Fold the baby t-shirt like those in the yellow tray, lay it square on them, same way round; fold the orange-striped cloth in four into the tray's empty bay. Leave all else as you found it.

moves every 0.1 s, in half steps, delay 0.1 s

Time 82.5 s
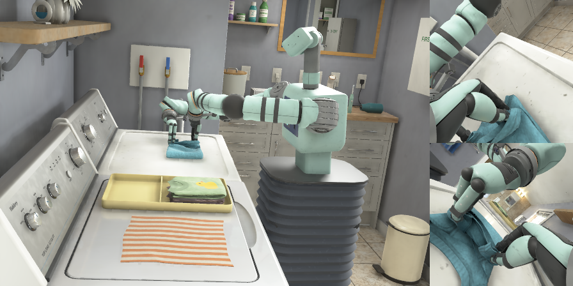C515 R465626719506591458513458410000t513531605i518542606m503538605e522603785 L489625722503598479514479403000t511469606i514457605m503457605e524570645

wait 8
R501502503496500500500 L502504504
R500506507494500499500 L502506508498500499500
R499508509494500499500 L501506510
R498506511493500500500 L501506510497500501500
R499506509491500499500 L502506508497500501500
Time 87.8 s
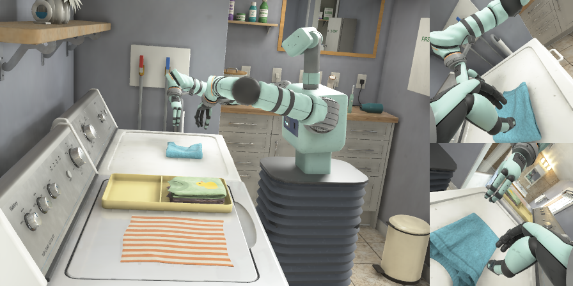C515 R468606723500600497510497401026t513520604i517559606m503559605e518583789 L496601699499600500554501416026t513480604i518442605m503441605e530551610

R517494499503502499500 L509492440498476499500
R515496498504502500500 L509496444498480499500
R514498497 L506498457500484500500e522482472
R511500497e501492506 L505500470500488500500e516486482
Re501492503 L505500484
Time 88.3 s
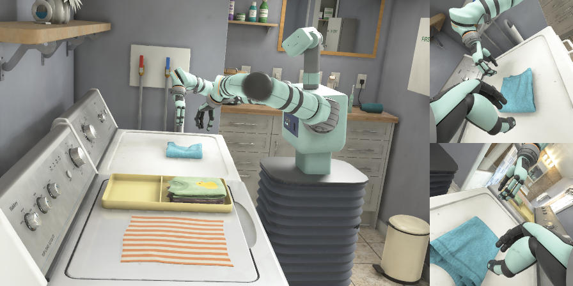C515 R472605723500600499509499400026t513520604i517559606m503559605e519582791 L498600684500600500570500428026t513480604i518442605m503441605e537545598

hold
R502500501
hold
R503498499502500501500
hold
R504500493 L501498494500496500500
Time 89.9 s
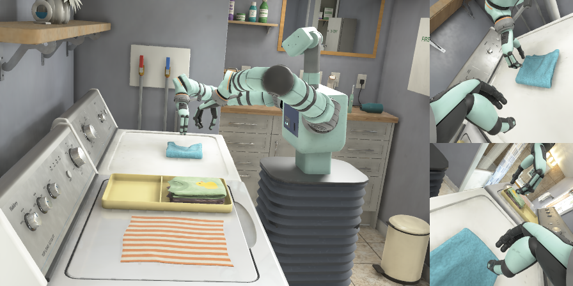C515 R477610703500600500509500400026t513520604i517559606m503559605e514584782 L499593661500600500593500462026t513480604i518442605m503441605e551537585

R511524471 L502490440500470500500
R510526473 L500492439497472501500
R508528476 L499492441497472501500
R507530481 L500494443498470499500
R508530484 L500494446500472500500
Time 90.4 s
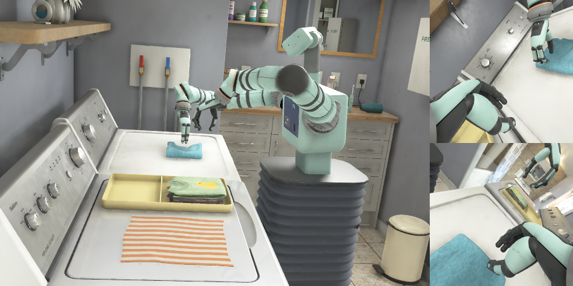C515 R479617695500600500509500400026t513520604i517559606m503559605e513589777 L498591644500600500599500490026t513480604i518442605m503441605e560536578

R507526488 L500496455500478500500
R504518493 L501498465498484499500
R502512497 L501498479497490501500
hold
L502500501500498500500
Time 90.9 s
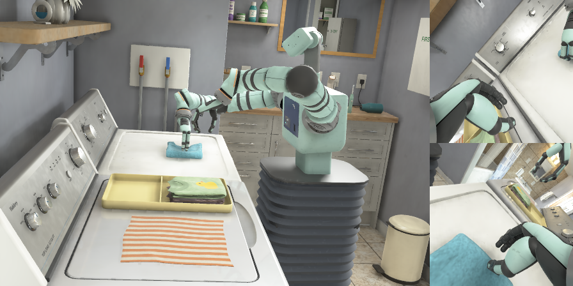C515 R480624691500600500509500400026t513520604i517559606m503559605e513593775 L498590633500600500600500509026t513480604i518442605m503441605e566536575

hold
hold
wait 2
R502500504
hold
hold
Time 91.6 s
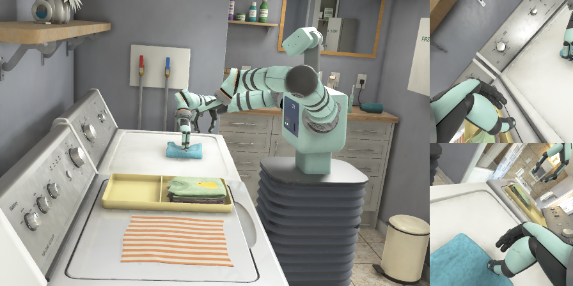C515 R480624692500600500509500400026t513520604i517559606m503559605e514593775 L498590633500600500600500510026t513480604i518442605m503441605e565535575

hold
R502506501
R502512501
R502520501
R502524501
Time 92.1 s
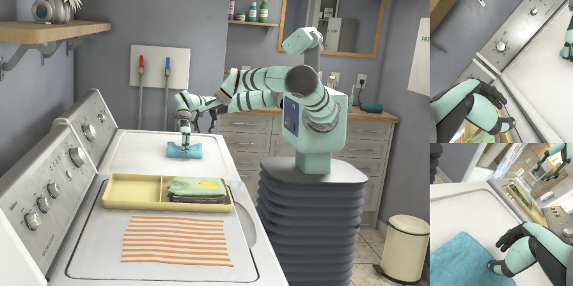C515 R480625692500600500509500400026t513520604i517559606m503559605e514593775 L498590633500600500600500509026t513480604i518442605m503441605e565535575

R503526499
R503526499
R502522501
R502516501
hold
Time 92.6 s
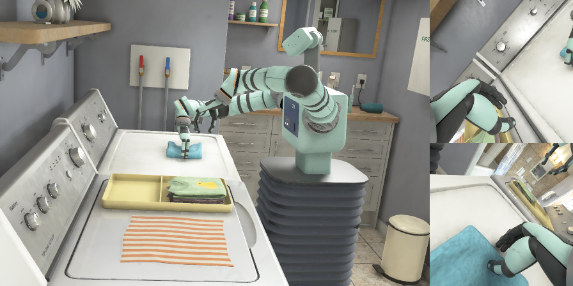C515 R480632692500600500509500400026t513521604i517559606m503559605e515597775 L498590633500600500600500509026t513480604i518442605m503441605e565535575

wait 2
Rt500499501
hold
R503504499507500500500
R501506498516500501500
R501504498513500501500t501499500
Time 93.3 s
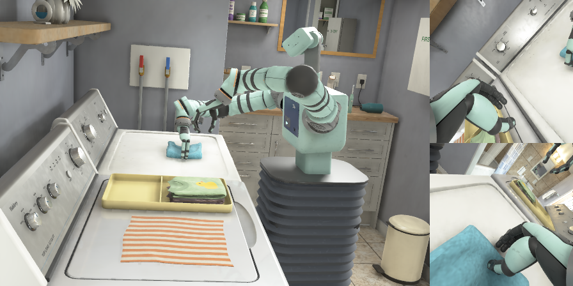C515 R480632692500600503509503400026t512521605i517559606m503559605e515596774 L498590633500600500600500510026t513480604i518442605m503441605e565535575

R502504501t501498500
L502500501
hold
Rt500501500i500498500m500499500
R501502503t500505500i500494500m500496500
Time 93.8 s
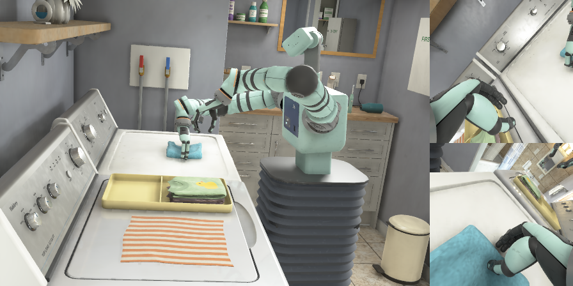C515 R480632692499600509509509401026t513520604i517559606m503559605e513595772 L498590633500600500600500509026t513480604i518442605m503441605e565535575

R501502506
R501502506t500505500i500494500m500496500
R501504506t500505500i500494500m500496500
R501504506t500505500i500494500m500496500
R501504506t500505500i500493500m500496501
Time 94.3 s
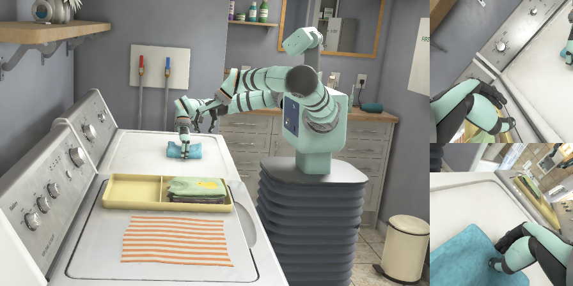C515 R480632693499600509509509401015t513525605i517551606m503554605e514595773 L498590633500600500600500509026t513480604i518442605m503441605e565535575

R501504506t500505499i500493499m500495500
R501504506t500506500i500492499m500495500
R501504506t500506500i500492498m500494500
R500504507t500501500i500493498m500494500
Rm500494499
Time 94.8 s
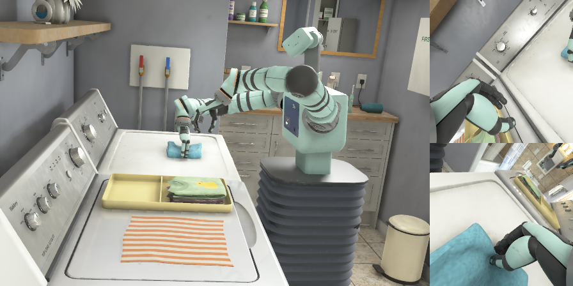C515 R480632694499600509509509401005t512529605i518544606m503547606e514594774 L498590633500600500600500510026t513480604i518442605m503441605e565536575

Rm500493499
Rm500494499
Rt501510498i499496499m501498499
Rt502518494i499491496m501497497
R501502503t503526490i498486493m501494495
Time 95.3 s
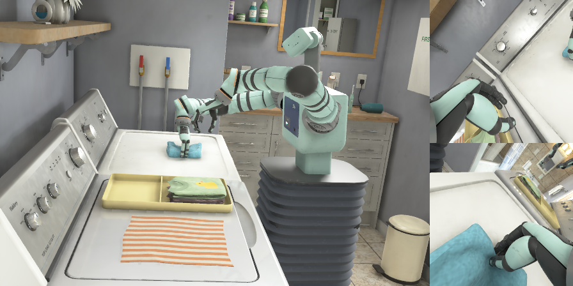C515 R480632694499600509509509401002t512527605i518542605m503541606e514594774 L498590633500600500600500509026t513480604i518442605m503441605e565536575

R502496501m501492496
R503488502
R502478504
R501470506497500501500
R501466506
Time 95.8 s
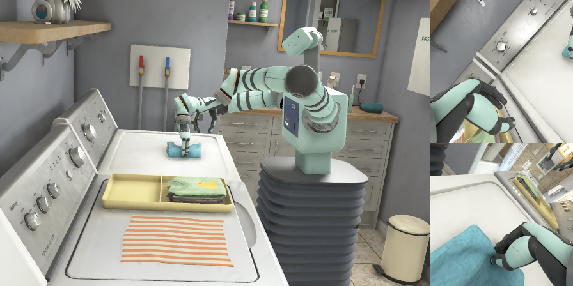C515 R480629695499600508509508401000t513529605i518541605m505543606e514593775 L498590633500600500600500509026t513480604i518442605m503441605e565536575

R501464506498500499500
R500464507497500498500
R501466510496500500500
R502466513496500500500
R502466513496500500500
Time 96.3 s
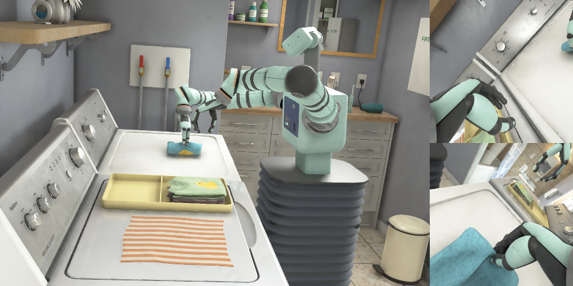C515 R480620697500600505509505401000t513529605i518541605m505543606e513588777 L498590633500600500600500509026t513480604i518442605m503441605e565535575

R500466514496500500500
R499468516496500500500
R501470517496500500500
R502474515
R500480512498500499500
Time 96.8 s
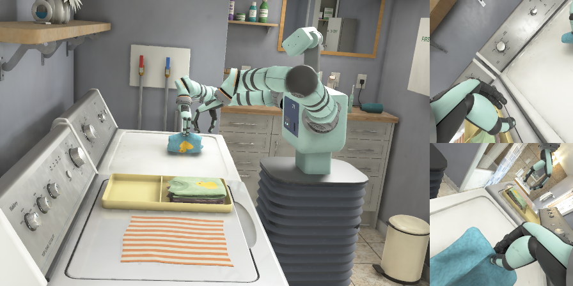C515 R479610701500600501509501400000t513529605i518541605m505543606e514584781 L498590633500600500600500509026t513480604i518442605m503441605e565535575

R500488507
hold
hold
hold
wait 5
R502500501499500502500
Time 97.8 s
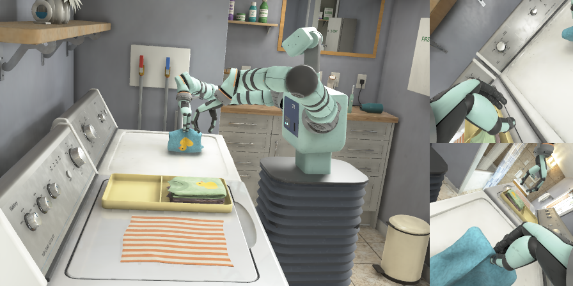C515 R479607702501600500509500400000t513529605i518542605m505543606e514582782 L498590633500600500600500509026t513480604i518442605m503441605e565535575

hold
hold
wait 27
R504490505
R504480509
R503470514500502500500
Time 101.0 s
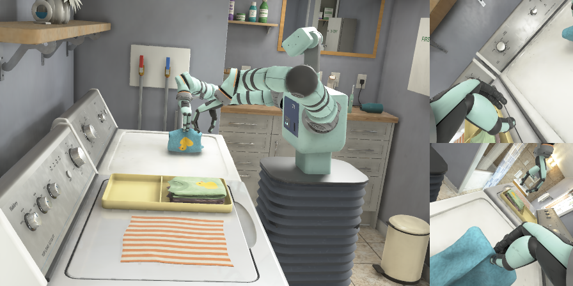C515 R479607703500600500509500400000t513529605i518542605m505543606e514582783 L498590633500600500600500509026t513480604i518442605m503441605e565536575

R503462518
R502458520500502500500
R502456520
R500458519500502500500
R499462516500502500500
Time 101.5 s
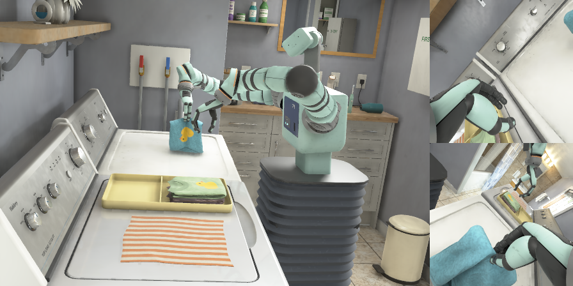C515 R479596708500600500507500400000t513529605i518542605m505543606e515576786 L498590633500600500600500509026t513480604i518442605m503441605e565535575

R498464515500504500500
R497470512500508500500
R495472508500516500500
R493472507497522501500
R493474507497524501500
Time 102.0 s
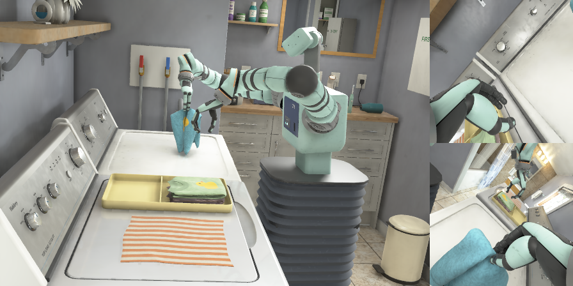C515 R478587711500600500500500400000t512529605i518542605m505543606e516570788 L498590633500600500600500509026t513480604i518442605m503441605e565535575

R496476507497524501500
R496478507497524501500
R494478506497524501500
R494480506499524502500
R495482504499524502500
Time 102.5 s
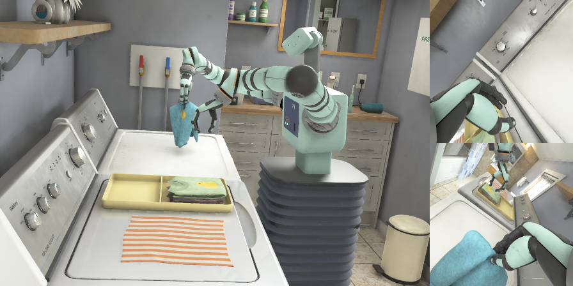C515 R475580713499600497477497403000t512530605i518541605m505543606e518565791 L498590633500600500600500509026t513480604i518442605m503441605e565535575

R494482506497524501500
R494484506497522501500
R495488504497522501500
R495490504497524501500
R495490504499524502500
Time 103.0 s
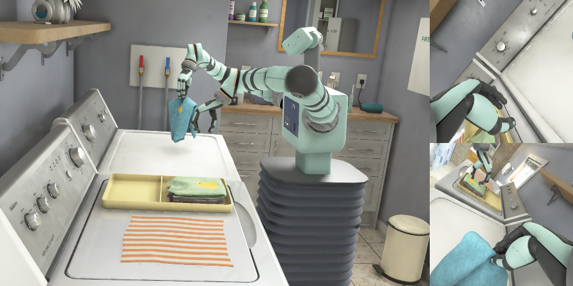C515 R473576714498600495455495411000t512530605i518541605m505543606e520561793 L498590633500600500600500509026t513480604i518442605m503441605e565535575

R495490504498524503500
R495490504498524503500
R495492504498524503500
R493492503498524503500
R493492503499524502500
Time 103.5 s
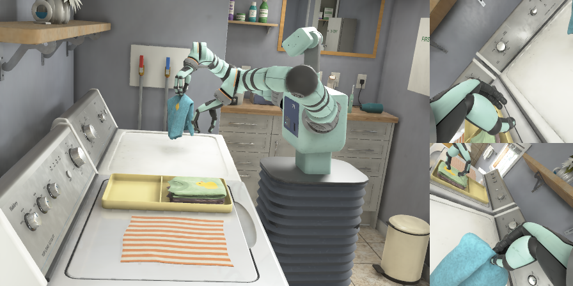C515 R471573715495600494436492424000t511530605i518541605m505544606e522558795 L498590633500600500600500509026t513480604i518442605m503441605e565535575

R494492501501522503500
R494492501500522504500
R493494500498524503500
R492494502498524503500
R494494501498524503500
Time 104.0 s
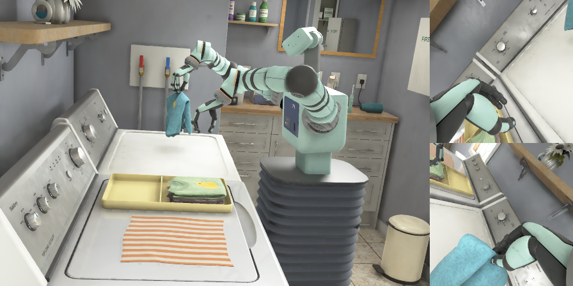C515 R468571716491599495420490440000t511530605i518541605m505544606e522555794 L498590633500600500600500509026t513480604i518442605m503441605e565535575

R494494501498524503500
R493494500498524503500
R493496500499524502500
R491496499499524502500
R491496499500524504500
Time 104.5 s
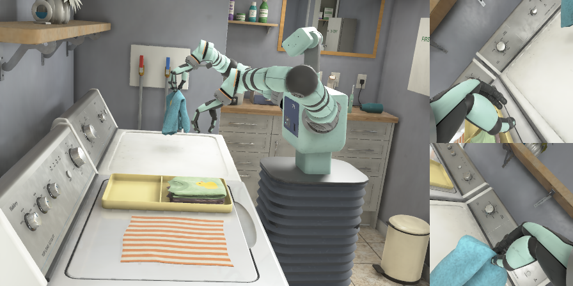C515 R466570716487599496409487461000t510530605i518541605m505544606e521551792 L498590633500600500600500510026t513480604i518442605m503441605e565535575

R494496499500524504500
R494496499498522503500
R494498499498522503500
R493500500499520502500
R496500500499516502500
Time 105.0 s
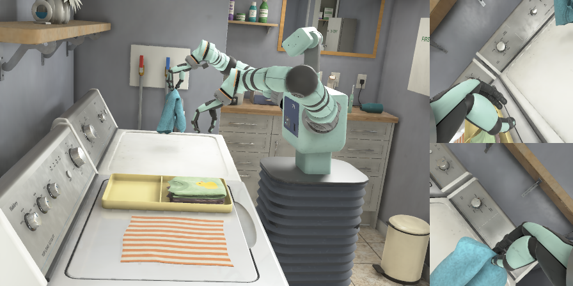C515 R463569715484599497403483482000t510530605i518541605m505544606e520548788 L498590633500600500600500509026t513480604i518442605m503441605e565535575

R498500499499510502500
hold
R503498499500502500500
hold
hold
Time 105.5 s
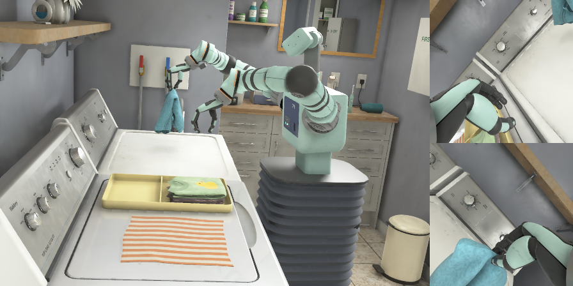C515 R461569715483599498402483491000t510530605i518541605m505544606e519547786 L498590633500600500600500509026t513480604i518442605m503441605e565535575

R502500501
hold
hold
hold
hold
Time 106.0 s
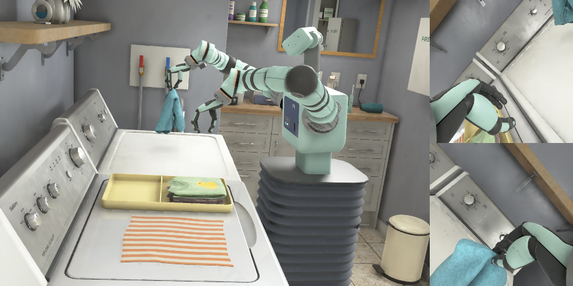C515 R461569715483599498402483491000t510530605i518541605m505544606e519547786 L498590633500600500600500509026t513480604i518442605m503441605e565535575

hold
hold
hold
hold
hold
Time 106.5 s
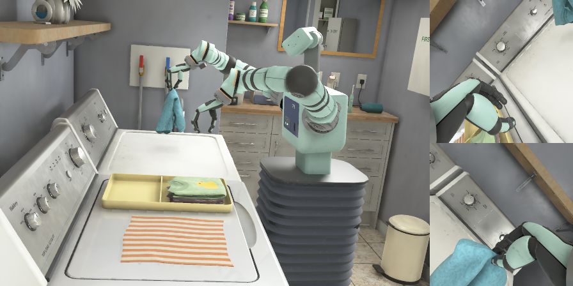C515 R461569715483599498402483491000t510530605i518541605m505544606e519547786 L498590633500600500600500509026t513480604i518442605m503441605e565535575

hold
hold
hold
hold
hold
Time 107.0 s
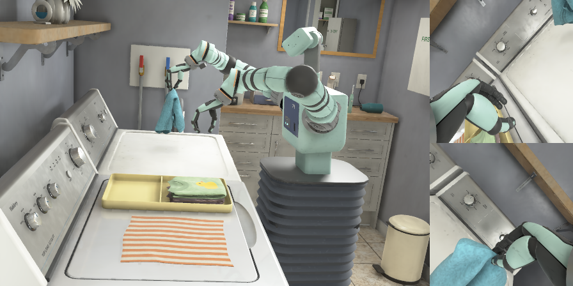C515 R461569715483599498402483491000t510530605i518541605m505544606e519547786 L498590633500600500600500509026t513480604i518442605m503441605e565535575

hold
hold
hold
hold
hold
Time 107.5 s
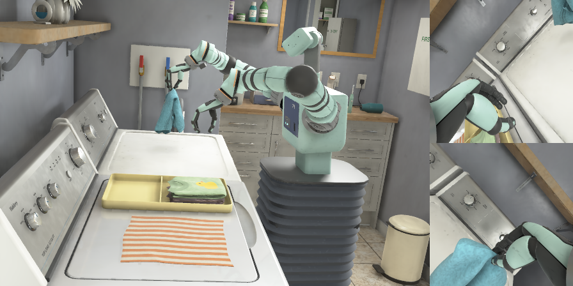C515 R461569715483599498402483491000t510530605i518541605m505544606e519547786 L498590633500600500600500509026t513480604i518442605m503441605e565535575

hold
hold
hold
R494500494
R485502486501500503500
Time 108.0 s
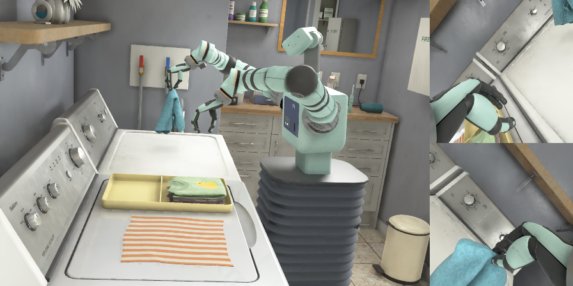C515 R461569715483599498402483491000t510530605i518541605m505544606e519547786 L498590633500600500600500509026t513480604i518442605m503441605e565535575

R474504477500500504500
R468506468500500504500
R463508465500500504500
R461510464499500506500
R459512463499500506500
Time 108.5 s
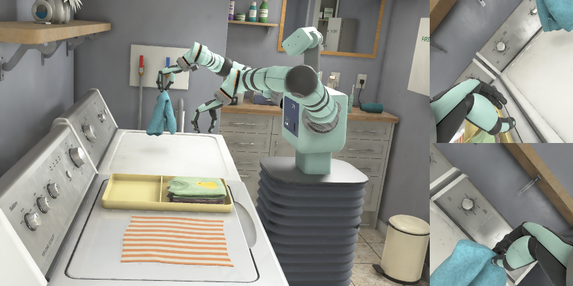C515 R452570707480598498402480491000t510530605i518541605m505544606e514549778 L498590633500600500600500510026t513480604i518442605m503441605e565535575

R461514464499500506500
R461518464499500506500
R463518465500500507500
R463520465500500507500
R466522465499500506500
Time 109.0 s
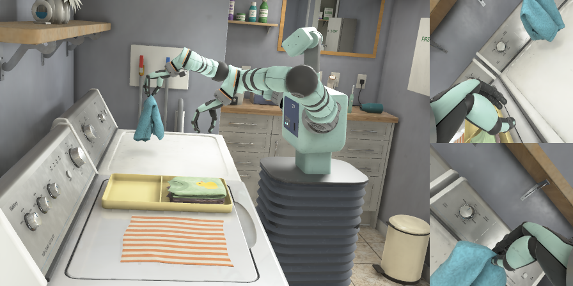C515 R440575697475597498404475491000t510530605i518541605m505544606e509553766 L498590633500600500600500510026t513480604i518442605m503441605e565535575

R467524466499500506500
R466528467499500506500
R467530470499500506500
R472528473499500506500
R479524480
